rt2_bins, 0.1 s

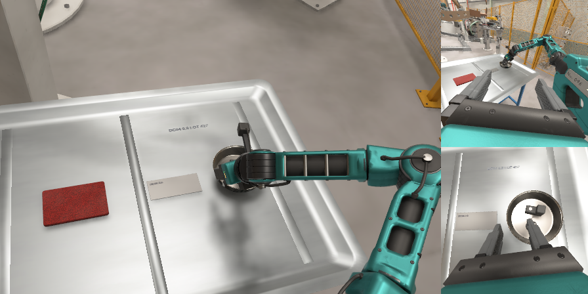R 399 -536 94, 42 -40 -82, -62 -79 7, 52. L 352 91 337, -5 -99 -13, -100 5 -3, 94. Camera 233 60 890, 21 -62 -76, -88 -46 13

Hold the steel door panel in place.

0 133 131 127 132 132 141 106 128 128 128 128 128 128 0
